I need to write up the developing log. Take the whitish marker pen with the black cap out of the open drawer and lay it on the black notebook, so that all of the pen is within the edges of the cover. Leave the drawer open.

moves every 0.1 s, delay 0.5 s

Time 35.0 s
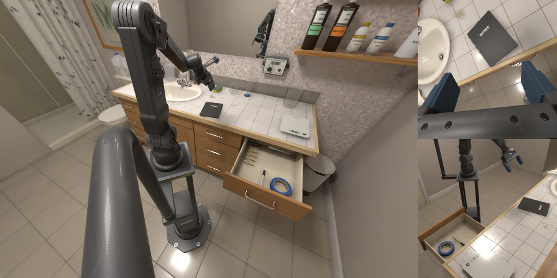C543 R491579453525576561571529435094

hold
R504502496
R511504489499501498500
R521508480498502496500
R531511471496503495500
R537515465495503494500
R539516462495503493500
R540518461494503493500
R541518461494502493500
R541519461493502494500
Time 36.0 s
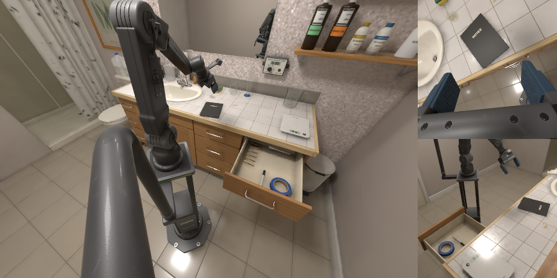C543 R500582445530576557570524433094

R540520461493501494500
R540521462493501495500
R539522462493500496500
R539523462493499497500
R538524462493498498460
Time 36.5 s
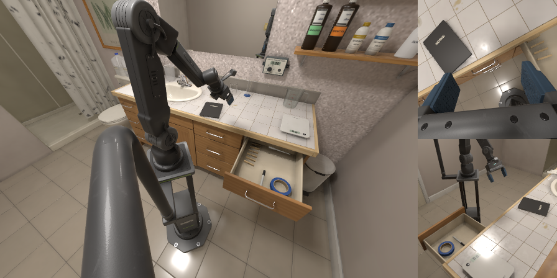C543 R520592425541578548569508428094

R538525464494498499460
R537527465495497500460
R535530465496497501500
R534531466497496501460
R533533468497495501465
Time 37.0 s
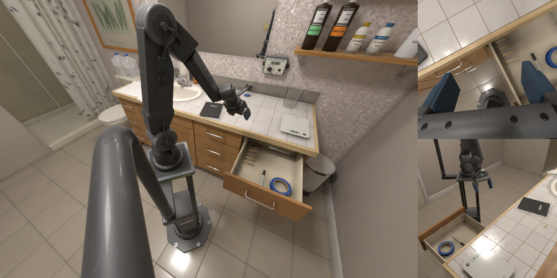C543 R540604405545580539570495429094

R531535469498494501500
R529538471499494502500
R528541473500494502500
R525544476500493502500
R523546478501493502500
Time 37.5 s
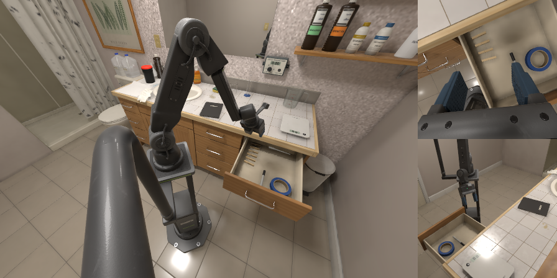C543 R558620387541584536575491435059

R519549481501493502500
R515551484501492502500
R511550489501493502500
R508547493501496502500
R504539496501498502500
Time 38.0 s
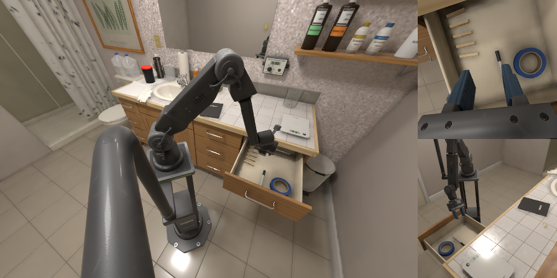C543 R572643373533585541583494445042

R501528498500499502500
R501515499500500501500
hold
hold
R500500500
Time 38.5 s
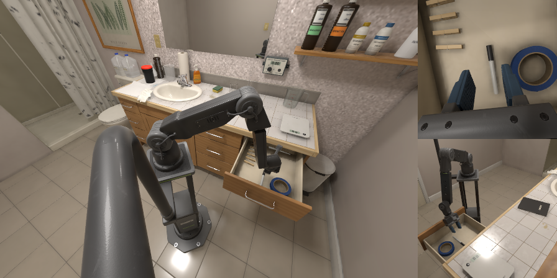C543 R577668367525586545589499454042

hold
R500502501
R503508503
R505518506
R505529507
R504535507
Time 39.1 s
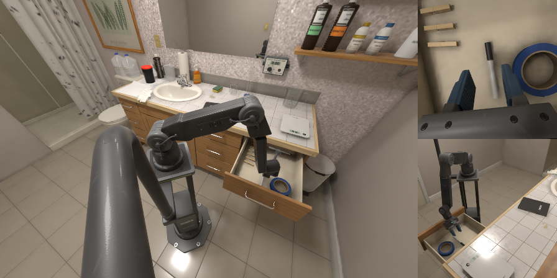C543 R578672367524586546589500454042

R503532504
R502525501
R501518500
R500514500
hold
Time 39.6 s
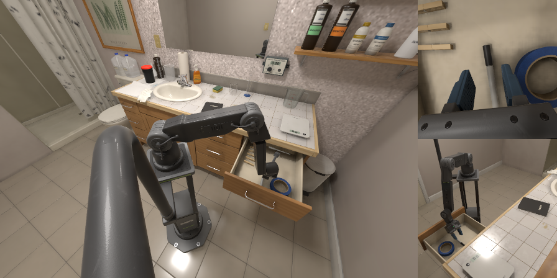C543 R580683370524586546589500454042

R500502500
hold
R500500500500500500460
R500500500500500500460
R500500500500500500460
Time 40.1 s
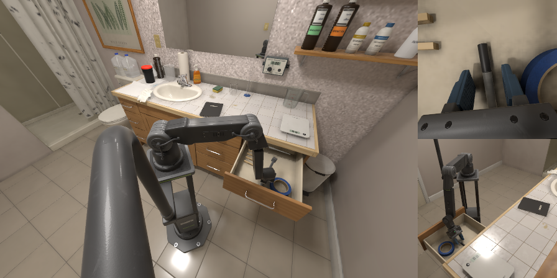C543 R580692370524586546589500454042

hold
hold
R500500500500500500467
hold
hold
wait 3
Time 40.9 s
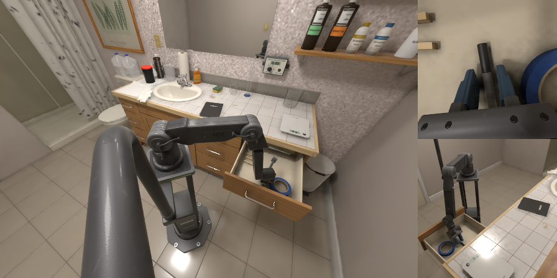C543 R580692370524586546589500454020

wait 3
R500492500
R499482501
R499469502
R498459503
R498450505
R496446506500499501500
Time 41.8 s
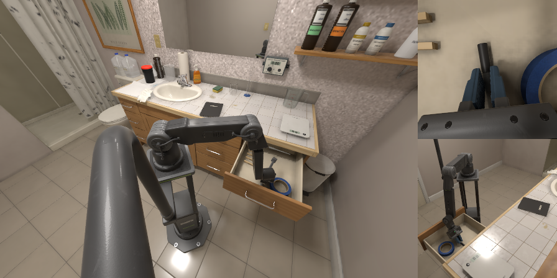C543 R580691370524586546589500454013

R494446509500497501500
R492447512500496500500
R490448516500495500500
R487450519500495501500
R484453524500494501500
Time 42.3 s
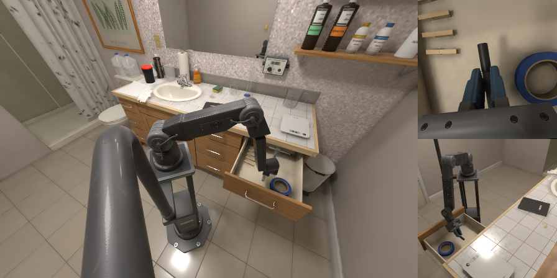C543 R579669372524586545589500454013

R481457529501494500500
R478462533501494500500
R475466536500494500500
R473471540500493500500
R472477542500493500500
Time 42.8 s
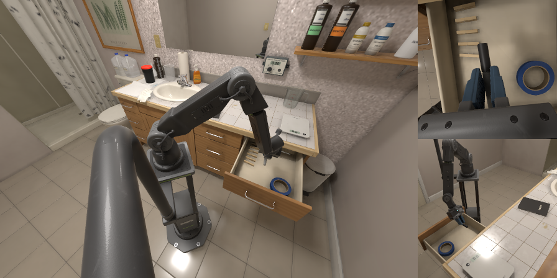C543 R573642381520586547592500462013

R471483544501493501500
R470487545501493501500
R469491546500493500500
R468494546500493500500
R468496546500493500500
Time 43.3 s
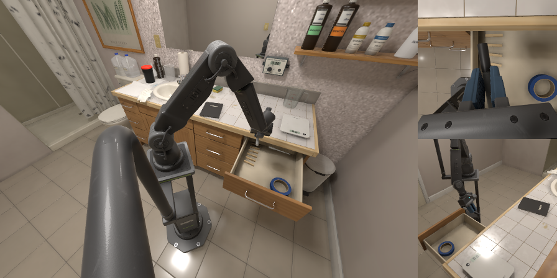C543 R560625401515586549596499472013

R469497546501493500500
R469497546501493500500
R468498546500493500500
R469498547500493500500
R469498547500493500500
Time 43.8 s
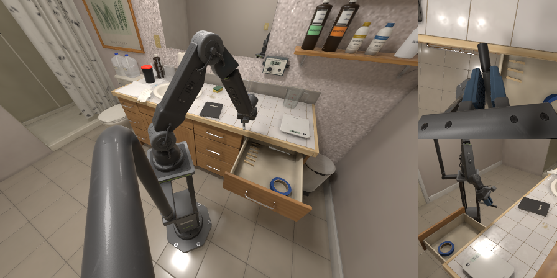C543 R544620425508586550599500485013

R468497546501493501500
R468497546501493501500
R469498546500494500500
R469498546500494500500
R469497546501495500500
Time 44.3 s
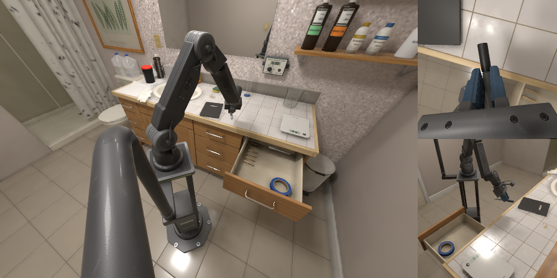C543 R527619450502586551600500497013

R469497545501495500500
R472498542500496500500
R475498537500496501500
R481499528
R488499518500498500500
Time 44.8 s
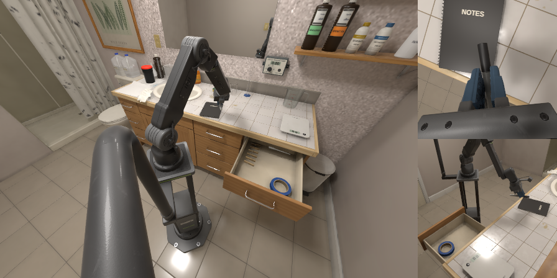C543 R511618475496586551600500509013

R495499509
hold
hold
hold
R502507504
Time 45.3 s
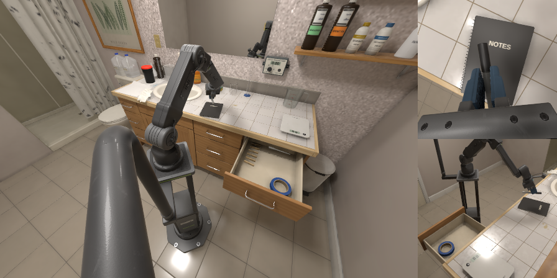C543 R500617492492586550599500514013

R504516509501500500500
R505528513
R506537513
R504539510
R503535506501501499500
R501526503
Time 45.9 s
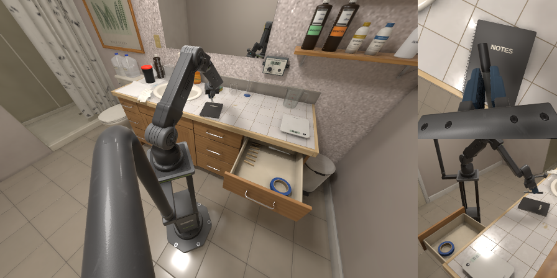C543 R500619494492586550599500515013

R501518501
R500511500
R500508500
R500505500
hold
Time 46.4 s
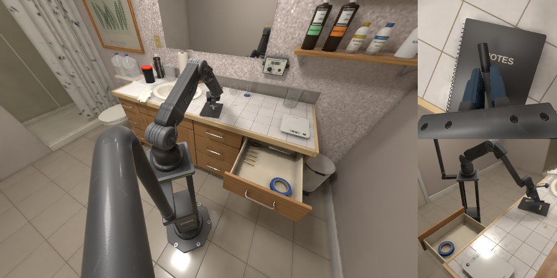C543 R502637499493586551599500514013

hold
R500500500500500500517
hold
hold
hold
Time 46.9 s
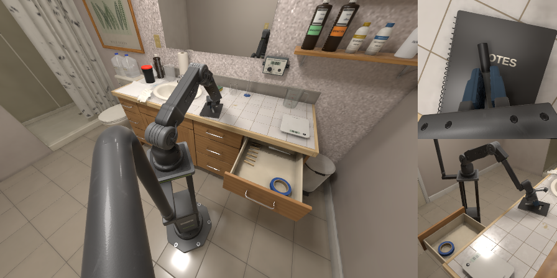C543 R502642499493586551599499514013

hold
hold
R500499500500500500540
R500493500500500500540
R500485499500500500540
R501474497500500500540
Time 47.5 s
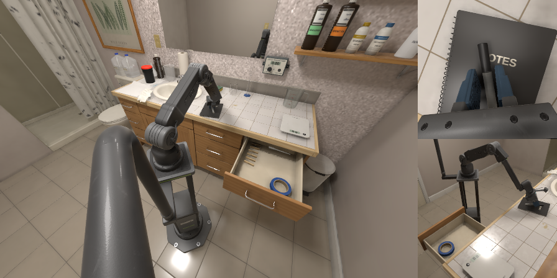C543 R502642499493586551599499514030

R501466496500500501538
R501458494
R501456492
R501460492
R501467493
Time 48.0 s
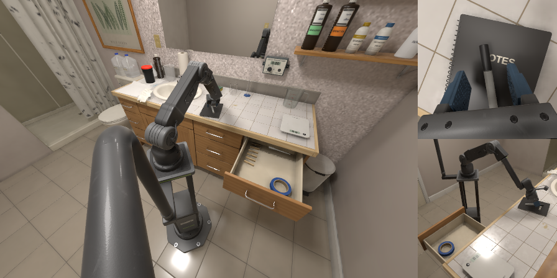C543 R502636499493586551599499514065

R501476495
R501484496
R501493498
hold
R500500500
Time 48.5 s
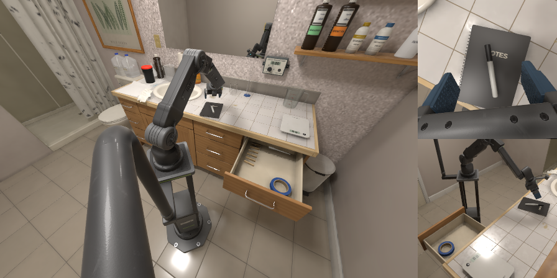C543 R503615495493585552599500514094

hold
hold
hold
hold
hold
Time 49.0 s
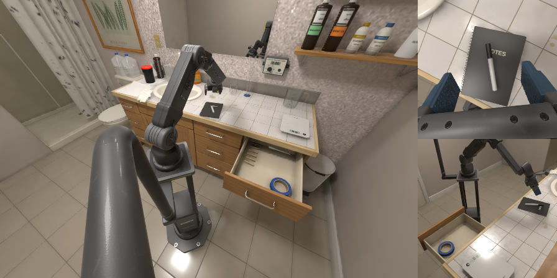C543 R503611494492585551599500514094

hold
hold
hold
hold
hold
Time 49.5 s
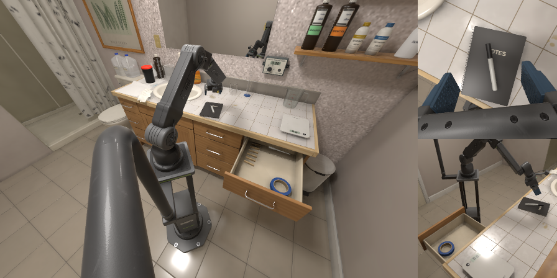C543 R503611494492585551599500514094

done
